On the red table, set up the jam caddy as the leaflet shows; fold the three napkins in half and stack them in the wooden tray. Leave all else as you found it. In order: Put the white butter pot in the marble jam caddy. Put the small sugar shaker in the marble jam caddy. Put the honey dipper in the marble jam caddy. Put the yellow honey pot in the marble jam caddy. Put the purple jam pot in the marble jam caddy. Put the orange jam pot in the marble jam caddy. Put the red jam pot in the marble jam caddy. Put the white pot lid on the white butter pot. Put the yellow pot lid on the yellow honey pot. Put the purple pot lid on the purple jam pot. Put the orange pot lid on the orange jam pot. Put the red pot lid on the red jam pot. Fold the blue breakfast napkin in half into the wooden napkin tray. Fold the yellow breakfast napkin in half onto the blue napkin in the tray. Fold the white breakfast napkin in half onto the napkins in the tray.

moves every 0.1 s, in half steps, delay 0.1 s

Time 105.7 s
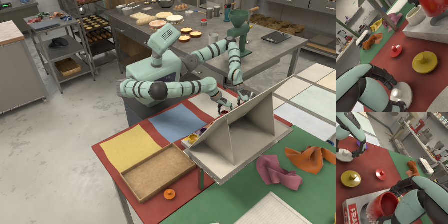C538 R565725518499600500593500462043t512511605i520566606m505567606e478663493 L598741551500600500448500586034t513484605i520438605m506437605e590676643

R497506501
hold
hold
hold
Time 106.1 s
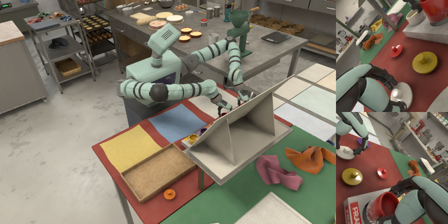C538 R565727518500600499593500462043t512511605i520566606m505567606e478664493 L598741551500600500448500586034t513484605i520438605m506437605e590676643

hold
hold
R496496500
hold
R496496500
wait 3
R496500502
R495504501501500498500
R495506501
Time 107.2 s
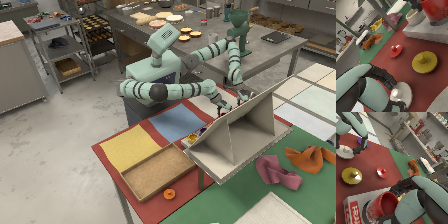C538 R564728518500600500593500462043t512511605i520566606m505567606e478665493 L598741551500600500448500586034t513484605i520438605m506437605e590676643

R497506501
R497506501
R497506501
R496506502t502519497
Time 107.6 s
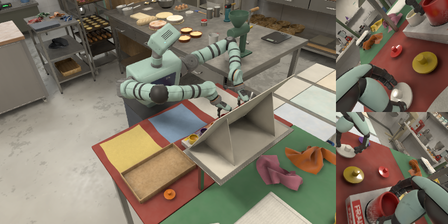C538 R564730518500600500593500462043t512511605i520566606m505567606e478666493 L598741551500600500448500586034t513484605i520438605m506437605e590676643

R496504502
R496504500
R496506500
R497506501
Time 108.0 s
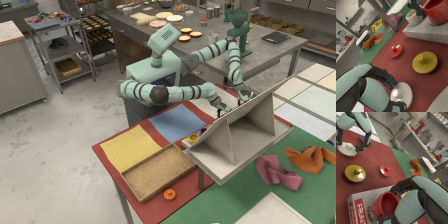C538 R564732518500600500593500462043t513511605i520566606m505566606e479667492 L598741551500600500448500586034t513484605i520438605m506437605e590676643

R497506501
R497506501
R497504501
R497500501
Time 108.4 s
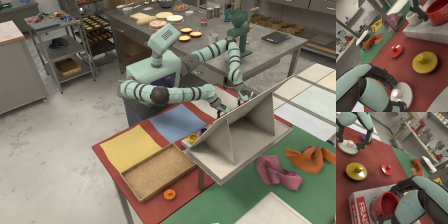C538 R564734518500600500593500462043t513511605i520566606m505566606e479668492 L598741551500600500448500586034t513484605i520438605m506437605e590676643

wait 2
R497500501t501510499i500495499m500495499
Rt500501500i500500501m500499500
Rt500499500i500501500m500501500
Rt500499500i500502500m500502500
Rt500498500i500502500m500502500
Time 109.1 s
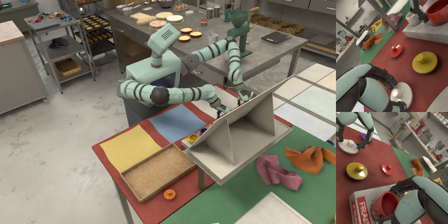C538 R564735518500600500593500462046t513509605i520568606m505568606e479668492 L598741551500600500448500586034t513484605i520438605m506437605e590676643

Rt500498500i500503500m500503500
Rt500492500i500508500m500508500
Rt500494500
hold
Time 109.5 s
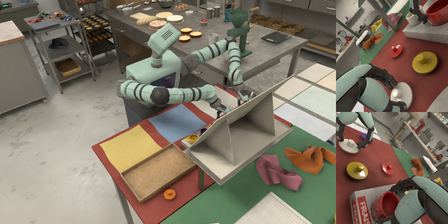C538 R564735518500600500593500462057t513504605i520574606m505574606e479668492 L598741551500600500448500586034t513484605i520438605m506437605e590676643

hold
hold
hold
R496480500
R496460500
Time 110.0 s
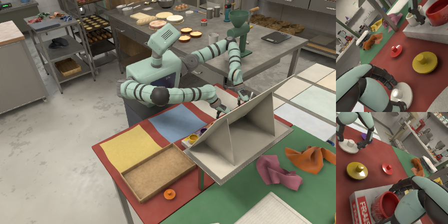C538 R564733518500600500593500462062t513502605i520576606m505577606e479667492 L598741551500600500448500586034t513484605i520438605m506437605e590676643

R490444497
R480438491500502500500t500502500i500499500m500499500
R450454478500510500500t500503500i499500500
R423474465500516500500t500508500i499497500m500496499
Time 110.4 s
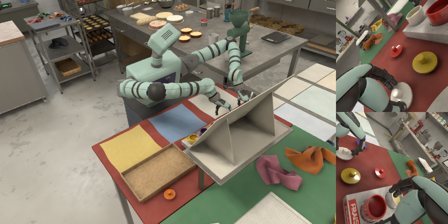C538 R559722515501600500591499459060t513503605i520576606m505576606e473660490 L598741552500600500448500586034t513484605i520438605m506437605e590676643

R411484458502518501500t500499500i500501500m500500499
R410490457501518503500t500505500i500498500m500497500e432488463
R411492455501518503500t500499500i500500499m500499501
R413492452501520503500t500502500i500501500m500499500
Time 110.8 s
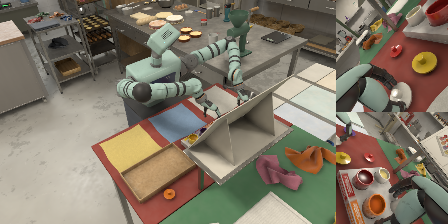C538 R540720506501600501585500447054t513507605i520574606m505573605e456655482 L598741551500600500448500586034t513484605i520438605m506437605e590676643

R416494446499520502500t500508500i500497500m500495500
R419498441499518502500t500502500i500495500m500497500
R422500436501520503500t500503500i500497500m500498500
R424502432501520503500t500499500m500499500
